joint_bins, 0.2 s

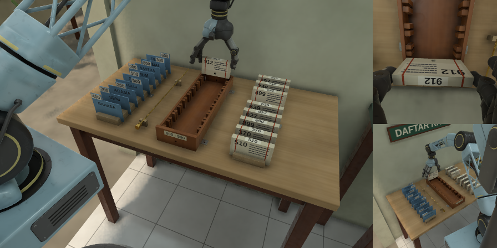R joints 14 53 21 72 -19 59 -89, 885 -35 123, 0 1 -100, -13 99 1, 119, tips 0 -75 177, 30 95 176, 0 67 178, -30 95 176. Torso joints 496. Base. Camera -18 -456 613, 65 41 -64, 52 -85 -2

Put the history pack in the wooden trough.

128 130 128 128 128 127 128 174 128 128 128 128 128 128 128 128 128 128 128 128 128 128 128 128
